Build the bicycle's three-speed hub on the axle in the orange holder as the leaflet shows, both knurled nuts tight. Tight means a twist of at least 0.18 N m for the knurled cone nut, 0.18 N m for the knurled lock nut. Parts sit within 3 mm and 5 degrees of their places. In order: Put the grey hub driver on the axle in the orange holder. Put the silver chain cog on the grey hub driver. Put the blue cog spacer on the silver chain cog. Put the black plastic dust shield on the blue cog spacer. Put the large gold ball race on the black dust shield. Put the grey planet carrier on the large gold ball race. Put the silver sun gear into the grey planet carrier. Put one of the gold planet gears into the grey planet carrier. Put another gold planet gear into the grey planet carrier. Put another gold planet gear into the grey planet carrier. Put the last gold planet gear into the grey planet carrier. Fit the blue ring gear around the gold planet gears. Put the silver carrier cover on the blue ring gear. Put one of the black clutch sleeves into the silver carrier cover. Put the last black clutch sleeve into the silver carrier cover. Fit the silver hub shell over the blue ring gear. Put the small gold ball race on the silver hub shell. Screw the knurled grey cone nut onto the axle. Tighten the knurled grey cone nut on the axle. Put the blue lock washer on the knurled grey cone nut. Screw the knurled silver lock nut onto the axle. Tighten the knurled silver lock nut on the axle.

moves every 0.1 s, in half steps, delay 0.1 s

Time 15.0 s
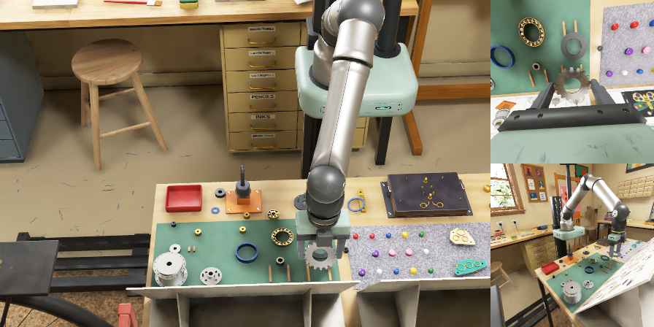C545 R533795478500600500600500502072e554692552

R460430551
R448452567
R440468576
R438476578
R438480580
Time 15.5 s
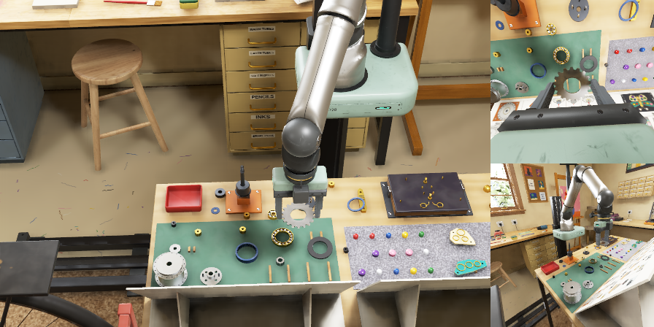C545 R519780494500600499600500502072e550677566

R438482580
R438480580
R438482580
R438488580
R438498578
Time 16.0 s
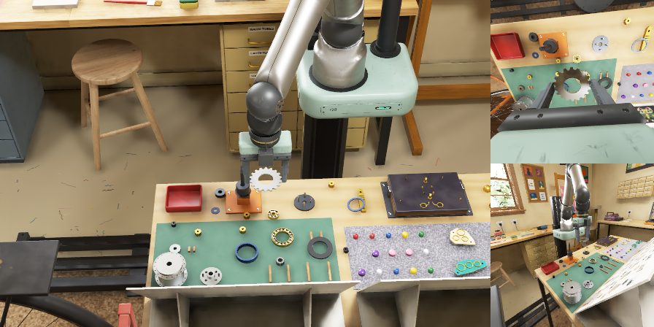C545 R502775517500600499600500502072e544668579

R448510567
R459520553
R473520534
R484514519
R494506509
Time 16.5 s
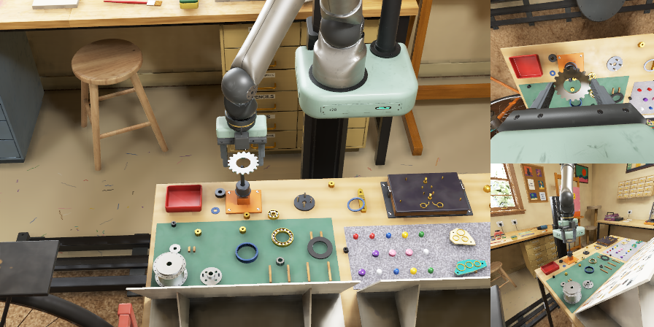C545 R490779531500600500600500502072e538665585

hold
hold
hold
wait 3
R498520500500500502500
R498542500
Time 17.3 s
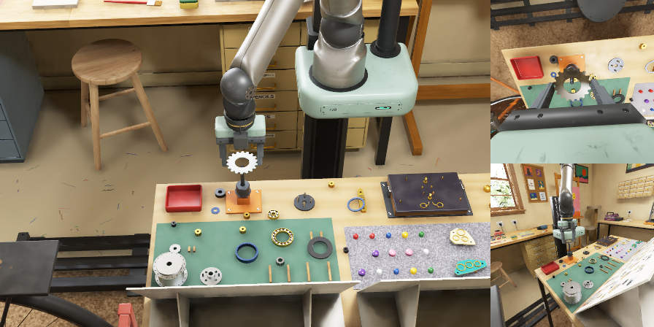C545 R490779532500600500600500502072e538665585

R500564498500500502500
R502576500
R502566500
R500548500
R500534500e494516478
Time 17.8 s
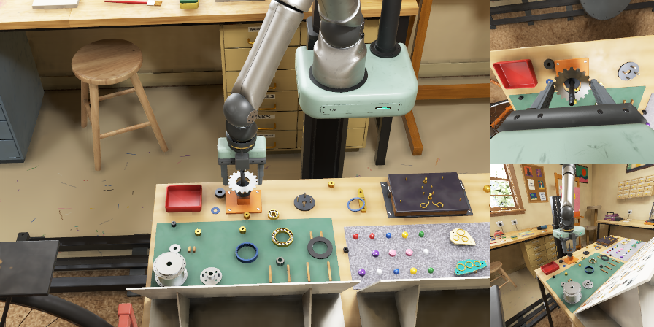C545 R490797532499600500600501502072e534671577

R500526500
R500516500
R500508500
R500504500
hold
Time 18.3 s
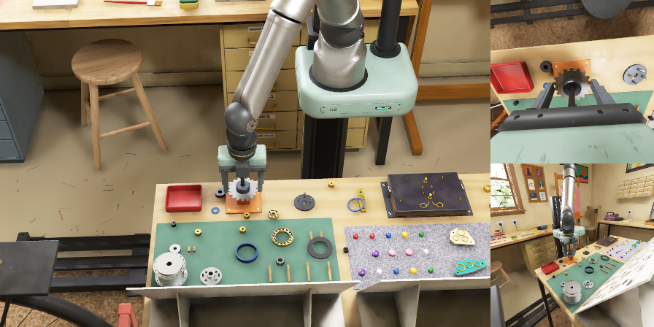C545 R490802532499600500600501502072e532674573

hold
hold
R500500500500500500510
R500500500500500500509
hold
hold
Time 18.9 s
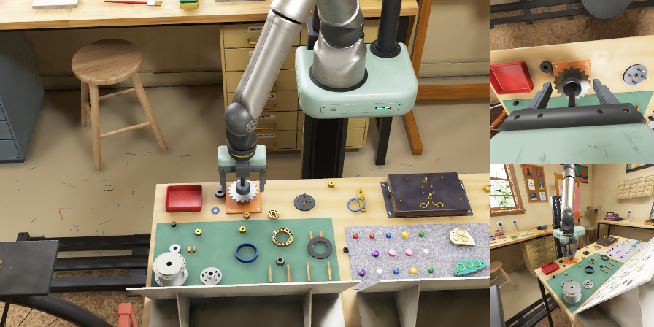C545 R490802532499600500600501502081e532674573

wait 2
R500480500
R500454500
R500424500
R504404501500502500500
R523402498500508498500
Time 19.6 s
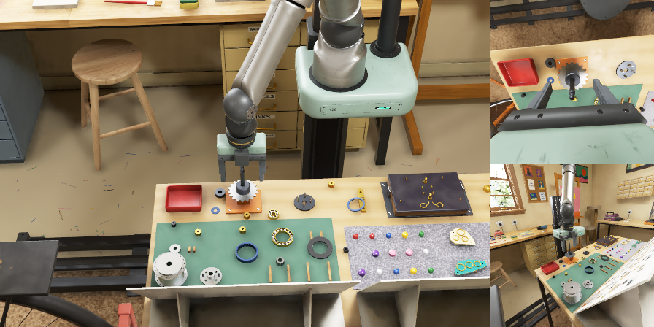C545 R490790532499600499600502502081e535670578

R545414497501518496500
R577452492502530492500
R601490493504538489473
R607518492504546489500
R605534492506548489500
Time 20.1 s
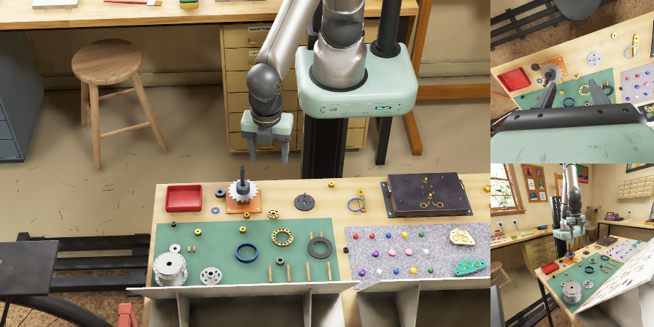C545 R506775531504600500598496480063e546662589

R601546493507546487500
R599554493507546487500
R597554492508546489500
R597554492508544489500
R597554492506546489500
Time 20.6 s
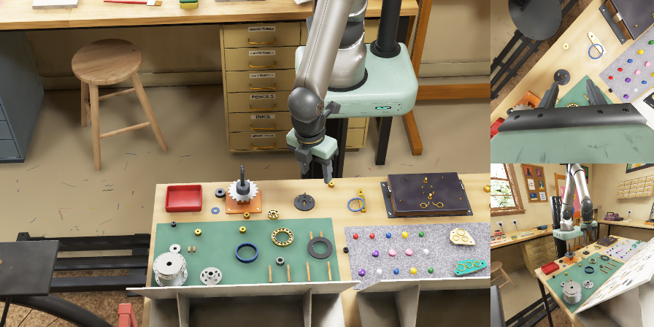C545 R537789528516599503576490436054e553664583

R591554493506548489500
R574556494506540489500
R552554496506530491500
R529542499505520495500e510524469
R514528501503512496500
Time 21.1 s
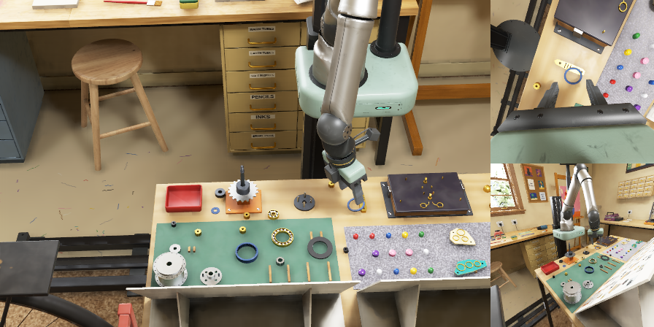C545 R557804527525597502546489412054e558671573

R506514499
R500504500
hold
hold
hold
R502510500
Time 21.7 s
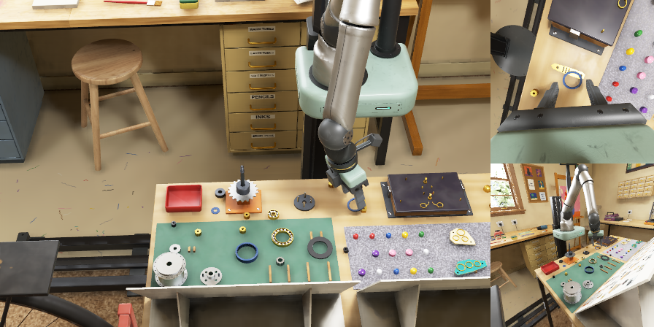C545 R558807527526596501543489410054e559673570

R506522501
R506524499
R504518499498502502500
R504512501
R504506501500500500500
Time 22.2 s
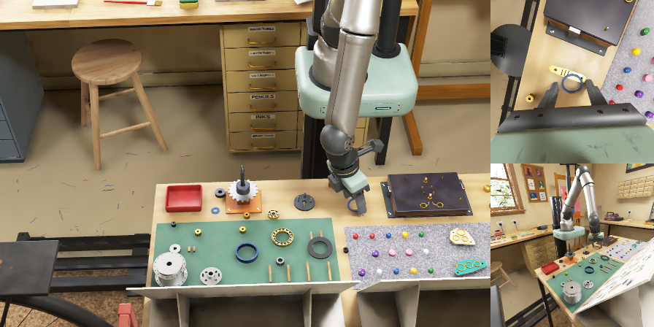C545 R560812527526597501543489410054e558675567

hold
hold
R500500500500500500484
hold
hold
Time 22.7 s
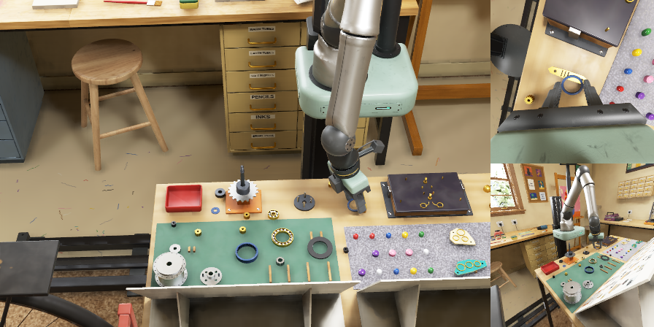C545 R560812527526597501543489410043e558676567

hold
R500500500500500500494
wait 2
R500482500
R500460500
R500432502
R496412501
R479406502
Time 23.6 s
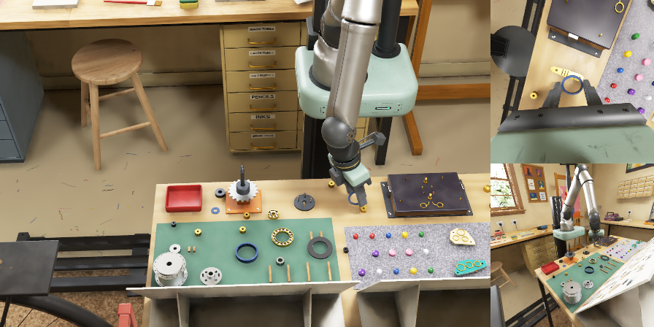C545 R560804527526597500543489410043e560671573

R461412503500494500500
R436430504497472506500
R415452506494452511500
R403470508492448511500
R399478507492450511500
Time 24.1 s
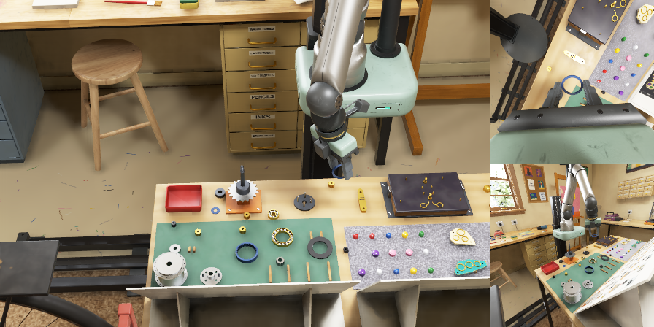C545 R546783528522598502560488421043e557662588

R397478508494452511500
R397480507494454511500
R397480507494454511500
R399482507492454511500
R401490505492450511500
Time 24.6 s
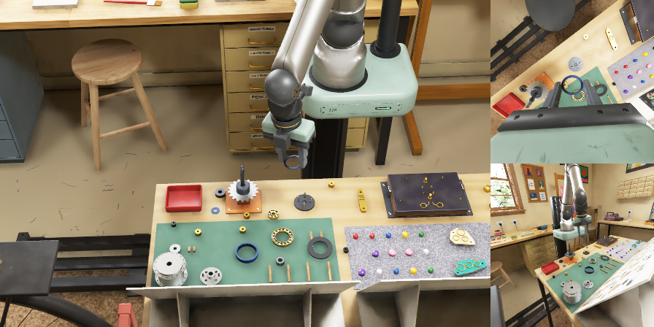C545 R520777530512599503588491453043e549662589

R403498506493450513500
R418510504496460511500
R434520506498470508500
R455520501499480504500
R475514501500490502500
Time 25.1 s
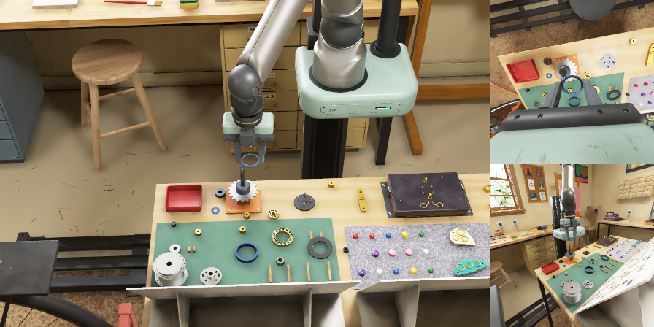C545 R493777532501600500600499497043e540665586

R490506500500496502500
R498502500500498502500
hold
hold
R500500500
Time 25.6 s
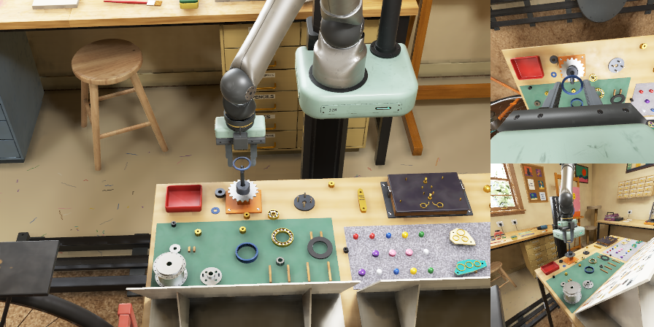C545 R490779532500600500600500502043e539666585

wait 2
R500520500
R500544500
R500566500
R500574502
R500564502e486526465
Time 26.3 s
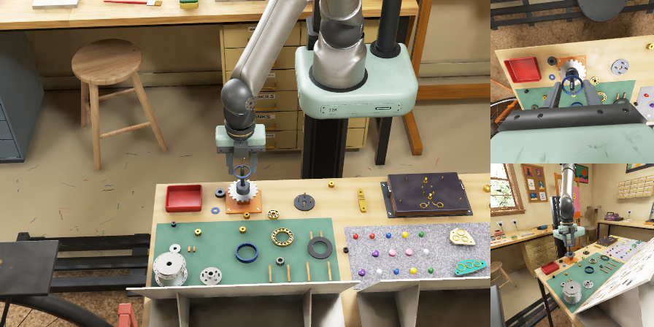C545 R490788532500600500600500502043e536669580

R500546500
R500534500
R500528500
R500518500
R500510500
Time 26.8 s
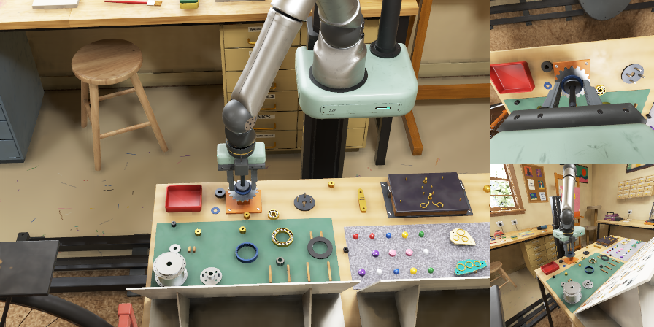C545 R490801532500600500600500502043e533674574

R500504500
hold
hold
R500500500500500500510
R500500500500500500509
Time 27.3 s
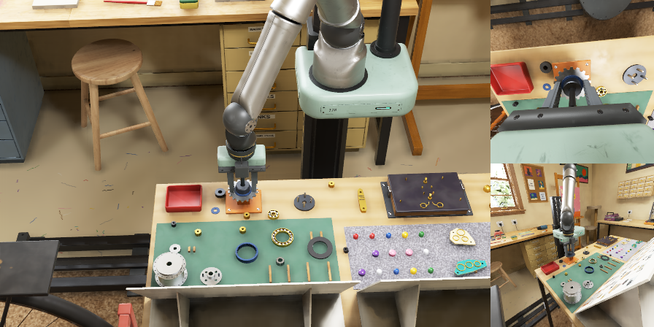C545 R490802532500600500600500502045e532675573

hold
hold
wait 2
R500482500
R500458500
R500430500
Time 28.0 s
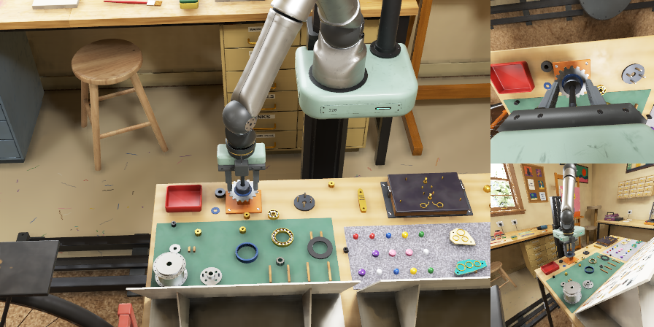C545 R490799532500600500600500502052e533674574

R500408498
R505400497
R514412489
R539464467504500499500
R560516444506500499517
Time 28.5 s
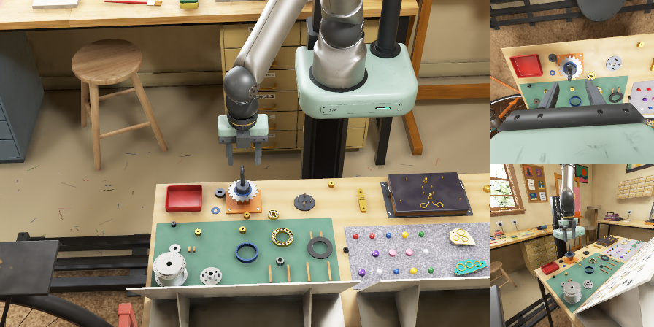C545 R491777531500600500600500502052e540665585

R572542434506500499500
R574542435506500501500
R574540435506500501500
R572540434504500499500
R571540436504500499500
